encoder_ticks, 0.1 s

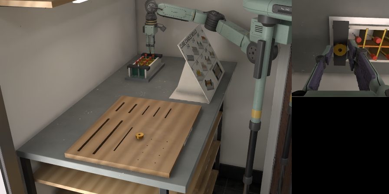R joints 7 103 -80 66 -82 104 -157, 778 280 103, 0 0 -100, -62 78 0, 35. Torso joints 615. Base. Camera -839 1322 690, 77 -47 -42, -53 -84 -3
2130,3215,1136,2801,1112,3226,257,35,615,0,0,2048

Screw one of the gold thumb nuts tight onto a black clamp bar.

2130,3215,1136,2802,1112,3226,256,0,615,0,0,2048
